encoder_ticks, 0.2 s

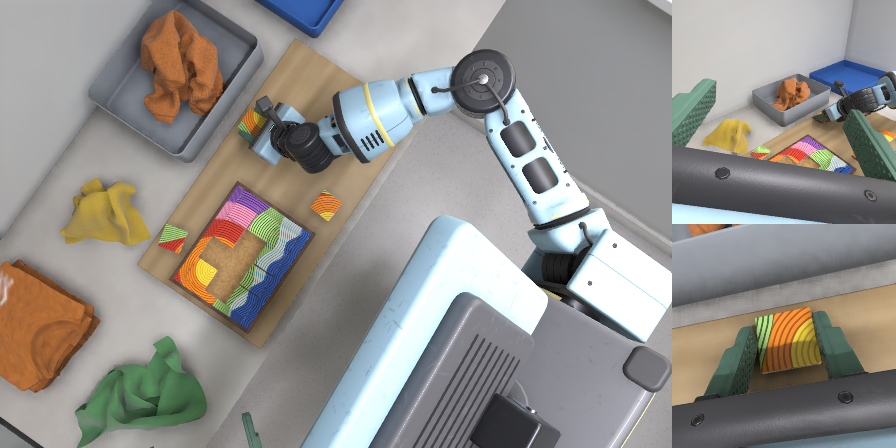R joints 126 32 -111 89 -139 51 81, 717 -173 36, 75 2 -66, 4 -100 1, 49. L joints 30 84 44 144 -95 38 17, 419 242 400, 79 -61 -7, -61 -75 -25, 110. Torso joints 318. Base. Camera 417 -47 993, 3 -6 -100, -82 -58 1
3478,2410,787,3064,468,2633,2971,49,2390,3006,2549,3686,970,2481,2246,110,318,0,0,2048

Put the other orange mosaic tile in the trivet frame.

3492,2422,790,3073,487,2618,2939,44,2390,3006,2549,3687,970,2482,2246,110,318,0,0,2048
